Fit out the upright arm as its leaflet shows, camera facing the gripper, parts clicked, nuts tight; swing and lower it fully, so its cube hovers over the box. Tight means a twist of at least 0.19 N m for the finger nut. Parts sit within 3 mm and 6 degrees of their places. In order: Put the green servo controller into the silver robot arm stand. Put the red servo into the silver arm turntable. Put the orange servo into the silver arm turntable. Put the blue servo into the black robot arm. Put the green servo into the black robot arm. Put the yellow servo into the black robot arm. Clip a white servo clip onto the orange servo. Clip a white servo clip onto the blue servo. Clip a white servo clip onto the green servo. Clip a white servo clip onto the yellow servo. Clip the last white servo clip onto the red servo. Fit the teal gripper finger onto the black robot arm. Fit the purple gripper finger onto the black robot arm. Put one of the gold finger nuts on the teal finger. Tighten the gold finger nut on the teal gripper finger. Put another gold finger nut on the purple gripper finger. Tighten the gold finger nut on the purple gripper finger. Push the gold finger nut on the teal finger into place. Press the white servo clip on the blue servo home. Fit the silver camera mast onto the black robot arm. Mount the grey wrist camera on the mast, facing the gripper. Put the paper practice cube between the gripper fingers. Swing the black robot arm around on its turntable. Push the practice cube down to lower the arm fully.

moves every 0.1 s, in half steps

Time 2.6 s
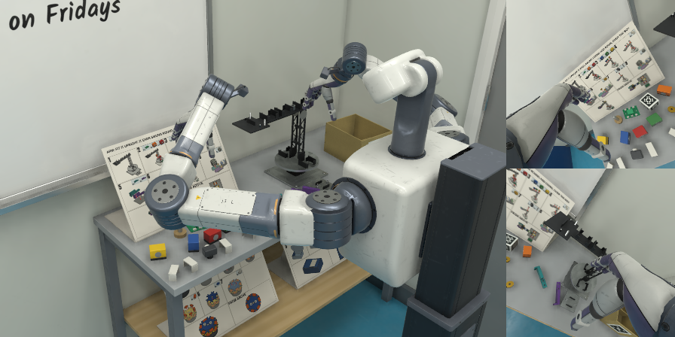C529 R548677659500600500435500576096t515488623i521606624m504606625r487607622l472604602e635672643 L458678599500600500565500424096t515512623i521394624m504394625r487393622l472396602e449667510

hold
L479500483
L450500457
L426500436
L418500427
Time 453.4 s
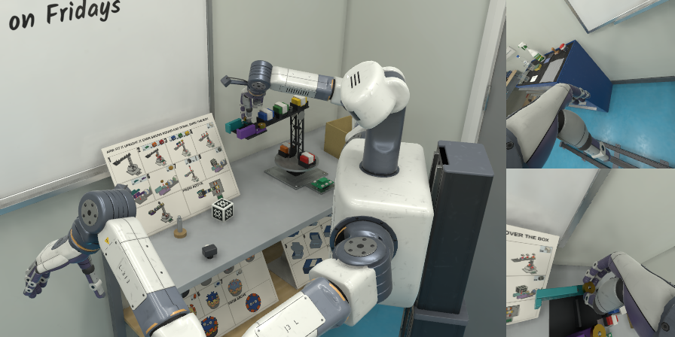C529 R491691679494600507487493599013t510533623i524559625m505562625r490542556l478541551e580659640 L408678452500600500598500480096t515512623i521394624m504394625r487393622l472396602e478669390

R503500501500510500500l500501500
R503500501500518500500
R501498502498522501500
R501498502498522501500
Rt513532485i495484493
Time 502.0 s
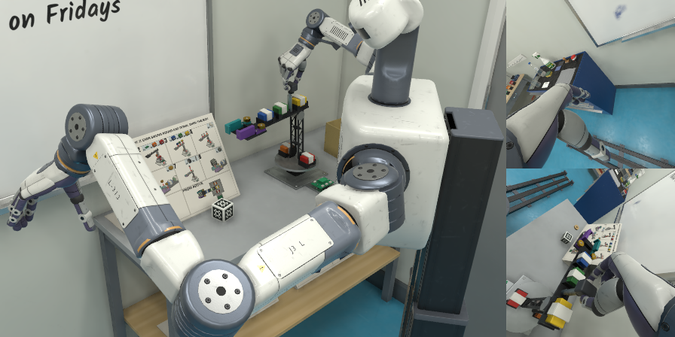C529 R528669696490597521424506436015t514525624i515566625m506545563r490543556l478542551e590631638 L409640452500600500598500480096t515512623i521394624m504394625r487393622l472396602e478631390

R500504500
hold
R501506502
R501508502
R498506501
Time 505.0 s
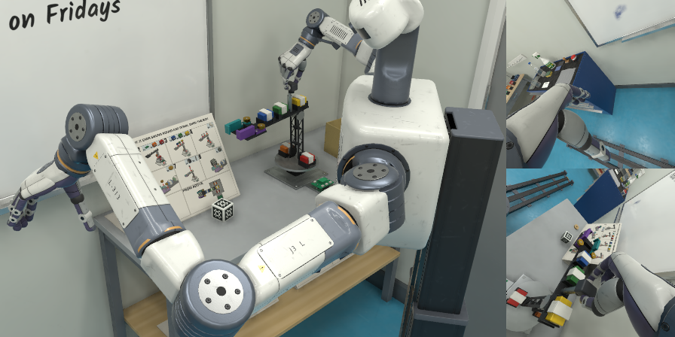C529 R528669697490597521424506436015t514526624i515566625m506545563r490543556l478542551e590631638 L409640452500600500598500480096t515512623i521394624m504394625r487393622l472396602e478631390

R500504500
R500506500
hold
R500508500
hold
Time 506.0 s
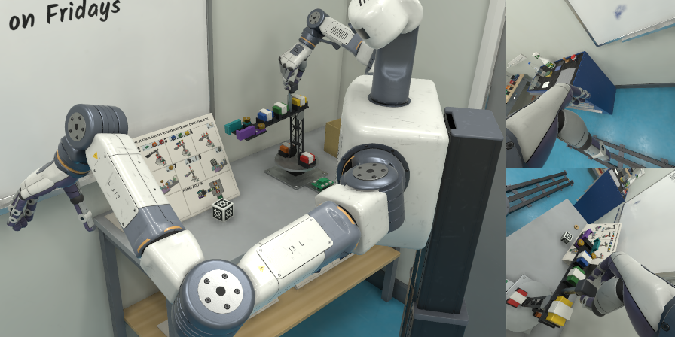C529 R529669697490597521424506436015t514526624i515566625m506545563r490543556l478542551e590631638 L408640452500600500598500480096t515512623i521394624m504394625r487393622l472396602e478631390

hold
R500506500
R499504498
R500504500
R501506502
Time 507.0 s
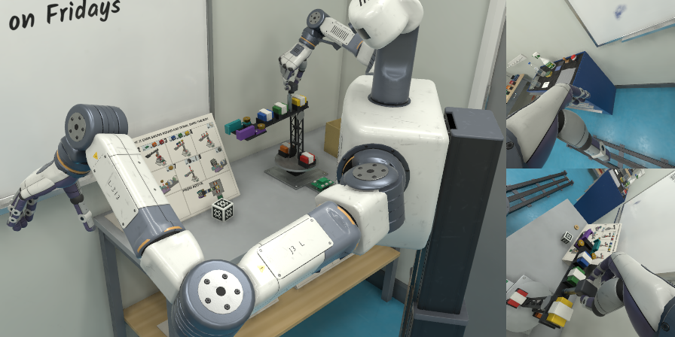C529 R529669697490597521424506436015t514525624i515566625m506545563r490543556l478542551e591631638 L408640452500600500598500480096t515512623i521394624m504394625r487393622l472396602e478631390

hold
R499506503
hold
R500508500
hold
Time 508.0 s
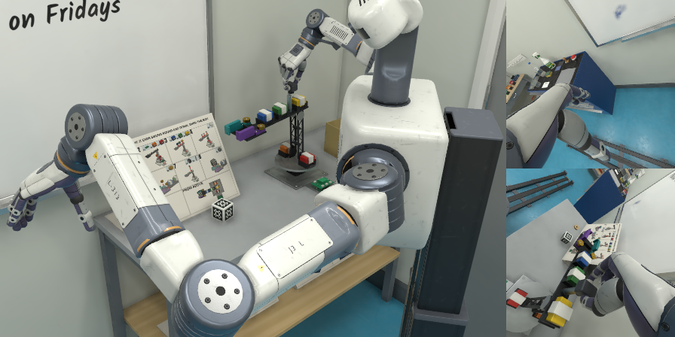C529 R528669697490597521424506436015t514526624i515566625m506545563r490543556l478542551e590631638 L408640452500600500598500480096t515512623i521394624m504394625r487393622l472396602e478631390

R501508502
hold
R497504499
R498504501
R499506503
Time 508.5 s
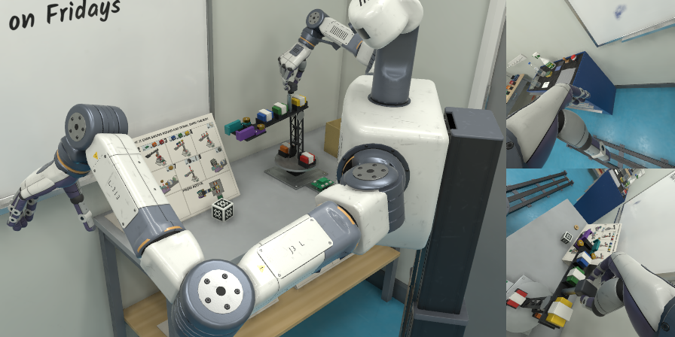C529 R528669697490597521424506436015t514525624i515566625m506545563r490543556l478542551e591631638 L408640452500600500598500480096t515512623i521394624m504394625r487393622l472396602e478631390

R501508502t505523493
hold
hold
R497508502
R494506502
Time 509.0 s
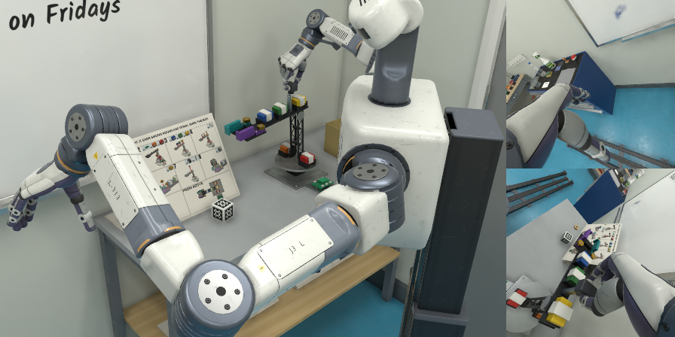C529 R528669697490597521424506436015t515525624i515566625m506545563r490543556l478542551e590631638 L408640452500600500598500480096t515512623i521394624m504394625r487393622l472396602e478631390

R498506501
R501506502
hold
hold
hold
R499506503
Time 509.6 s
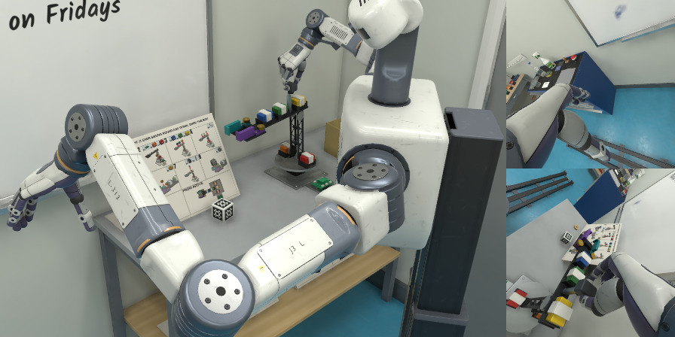C529 R528669697490597521424506436015t516525624i515566625m506545563r490543556l478542551e590631638 L408640452500600500598500480096t515512623i521394624m504394625r487393622l472396602e478631390

R496504505
R493504504t502523493
R495502503
hold
R498502504
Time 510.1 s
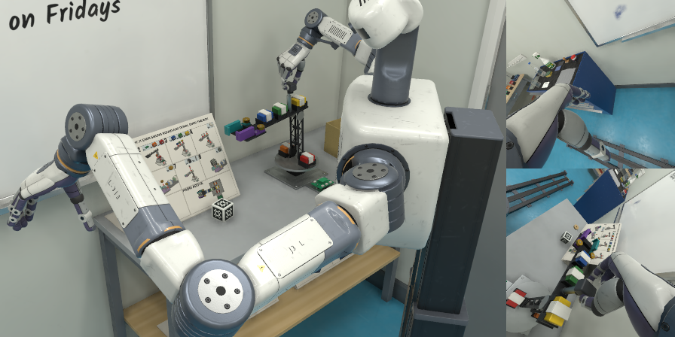C529 R527669697490597521424506436015t516525624i515566625m506545563r490543556l478542551e589630638 L408640452500600500598500480096t515512623i521394624m504394625r487393622l472396602e478631390

R498500504
R501500504
R501502502
R502504499
R502506499
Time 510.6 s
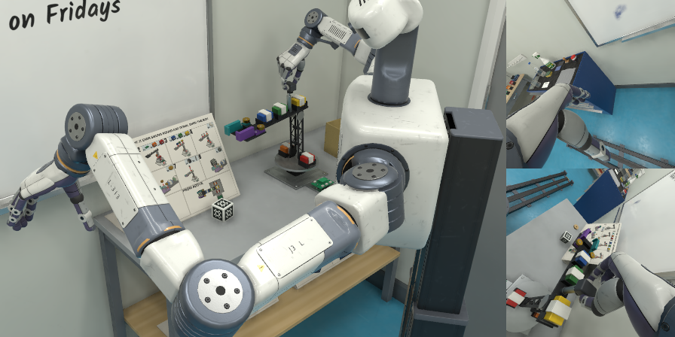C529 R527669697490597521424506436015t516525624i515566625m506545563r490543556l478542551e589630638 L408640452500600500598500480096t515512623i521394624m504394625r487393622l472396602e478631390

hold
R501506502
hold
R502504503
R503502505
hold
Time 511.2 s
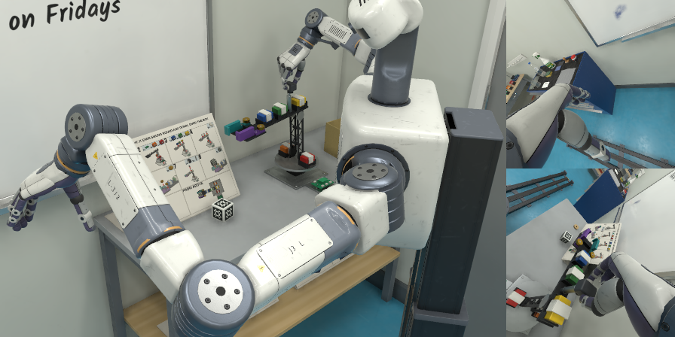C529 R528669698490597521424506436015t515526624i515566625m506545563r490543556l478542551e589630638 L408640452500600500598500480096t515512623i521394624m504394625r487393622l472396602e478631390

R504502502t501523493
R506500501
R506502501
R501504502
R498506501
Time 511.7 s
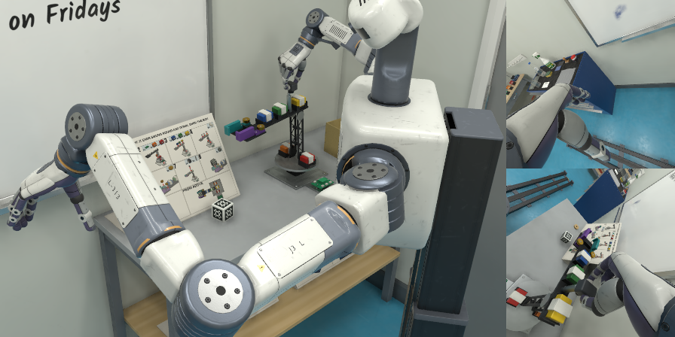C529 R528669698490597521424506436015t514526624i515567625m506545563r490543556l478542551e589630638 L408640452500600500598500480096t515512623i521394624m504394625r487393622l472396602e478631390

hold
R500506500
hold
R501502502
hold
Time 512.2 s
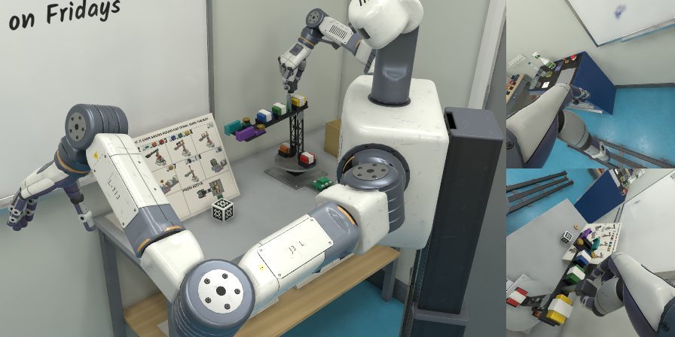C529 R528669698490597521424506436015t514526624i515567625m506545563r490543556l478542551e589630638 L408640452500600500598500480096t515512623i521394624m504394625r487393622l472396602e478631390

R503502501
R503500498
R503502498
R503504501
hold
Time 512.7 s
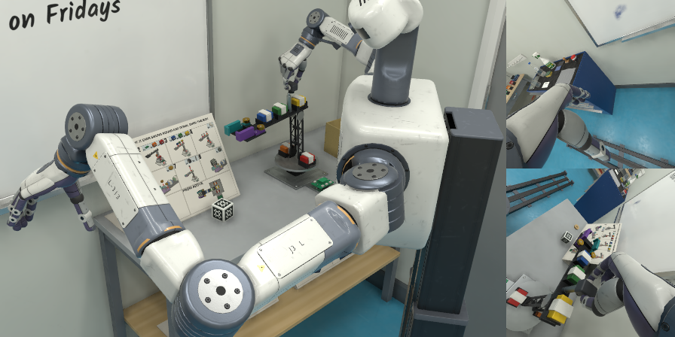C529 R529669697490597521424506436015t514526624i515567625m506545563r490543556l478542551e590631638 L408640452500600500598500480096t515512623i521394624m504394625r487393622l472396602e478631390

R501506502
R499506503
R501504502
R503502501
hold
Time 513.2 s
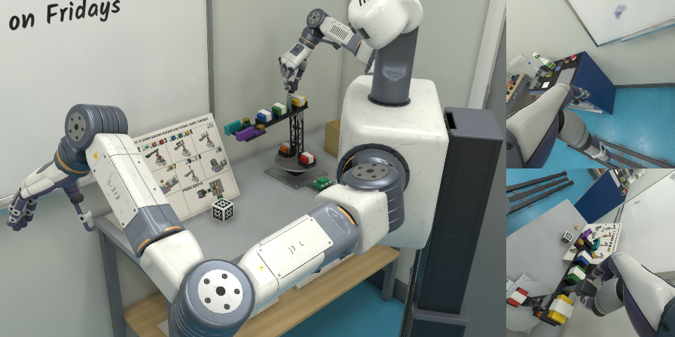C529 R529669697490597521424506436015t514526624i515567625m506545563r490543556l478542551e590631638 L408640452500600500598500480096t515512623i521394624m504394625r487393622l472396602e478631390

R503504501
R501506502
hold
R501508502
R502506499
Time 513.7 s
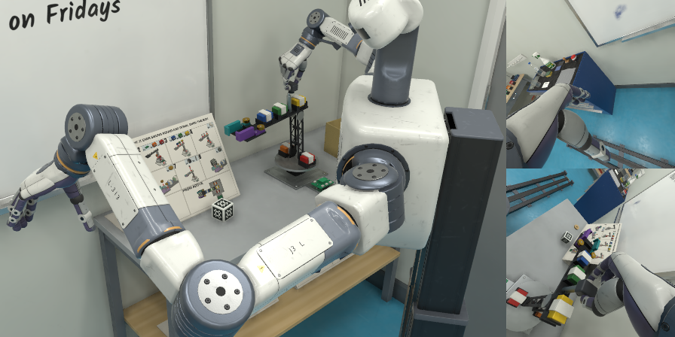C529 R529669697490597521424506436015t513526624i515567625m506545563r490543556l478542551e590631638 L408640452500600500598500480096t515512623i521394624m504394625r487393622l472396602e478631390

R503504501
R499504503
R501506504t504523493
hold
R501508502
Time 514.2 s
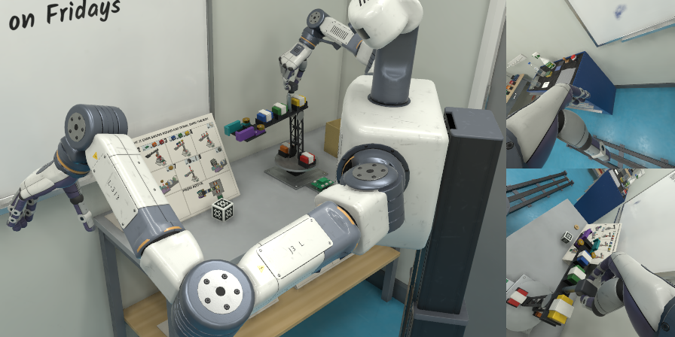C529 R529669697490597521424506436015t514526624i515567625m506545563r490543556l478542551e590631638 L408640452500600500598500480096t515512623i521394624m504394625r487393622l472396602e478631390

hold
R502504499
hold
hold
R499506503
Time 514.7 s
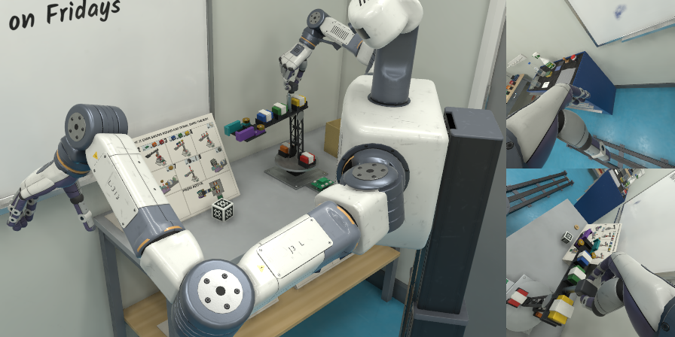C529 R529669697490597521424506436015t514526624i515567625m506545563r490543556l478542551e591631638 L408640452500600500598500480096t515512623i521394624m504394625r487393622l472396602e478631390

hold
hold
R500504500
R498502497
R498502494
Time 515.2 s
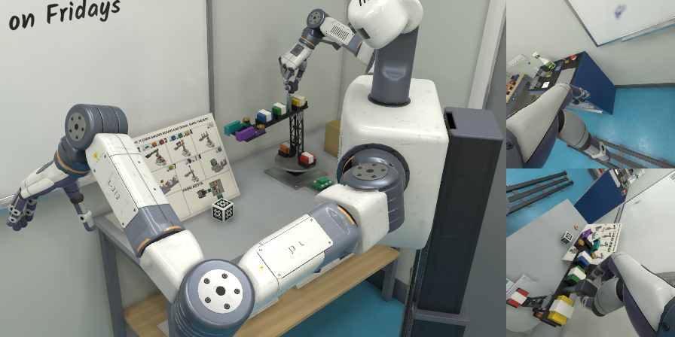C529 R529669697490597521424506436015t514526624i515567625m506545563r490543556l478542551e591631638 L408640452500600500598500480096t515512623i521394624m504394625r487393622l472396602e478631390

hold
R496500498
R494500499
hold
hold
hold
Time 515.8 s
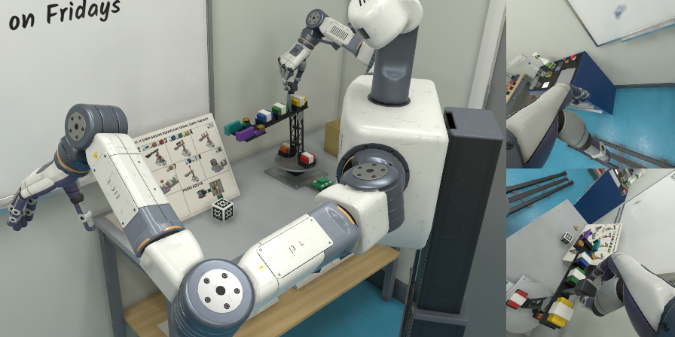C529 R528669696490597521424506436015t515526624i515567625m506545563r490543556l478542551e591631637 L408640452500600500598500480096t515512623i521394624m504394625r487393622l472396602e478631390

hold
R494500502501500497500
R488502501500500493500
R488504501
R496508501
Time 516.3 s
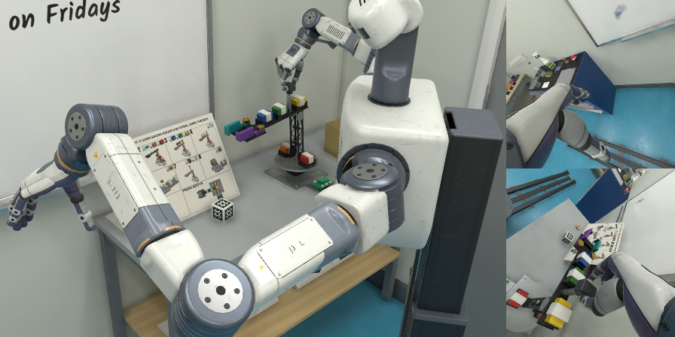C529 R526669696494598521424509436015t515526624i515566625m506545563r490543556l478542551e589630638 L408640452500600500598500480096t515512623i521394624m504394625r487393622l472396602e478631390

R501512502
R502516503
R499502503
hold
hold
